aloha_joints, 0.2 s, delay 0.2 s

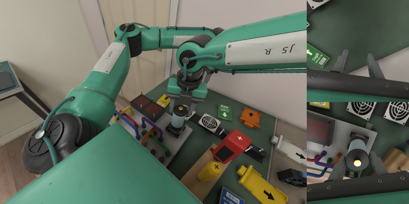R joints 129 -6 -104 100 -52 69 65, 379 165 155, 0 0 -100, 48 -88 0, 55. L joints 105 34 -102 80 103 -89 6, 685 211 111, 0 0 -100, 62 78 0, 43. Torso joints 481. Base. Camera 115 57 474, 51 48 -72, 68 -73 0
[1.829, 0.587, -1.774, 1.389, 1.792, -1.552, 0.103, 0.39, 2.255, -0.112, -1.821, 1.738, -0.909, 1.200, 1.138, 0.50, 0.481, 0.000, 0.000, 0.000]

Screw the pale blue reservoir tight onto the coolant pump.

[1.830, 0.588, -1.774, 1.390, 1.793, -1.553, 0.103, 0.39, 2.119, -0.088, -1.708, 1.736, -1.050, 1.326, 0.376, 0.50, 0.481, 0.000, 0.000, 0.000]
